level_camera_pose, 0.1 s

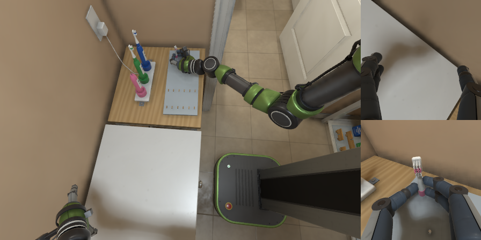R -67 724 628, -45 37 82, 88 0 48, 7, tips 0 -12 145, 12 10 146, -12 13 146. L -344 593 -73, -39 92 7, -39 -24 89, 126, tips 0 75 145, 12 -74 147, -12 -74 147. Base. Camera 761, -6 93 35, 100 7 0
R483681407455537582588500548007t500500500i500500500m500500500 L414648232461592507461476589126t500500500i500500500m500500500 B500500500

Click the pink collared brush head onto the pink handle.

R483678407455537582588500548000t500508497i500495498m500494498
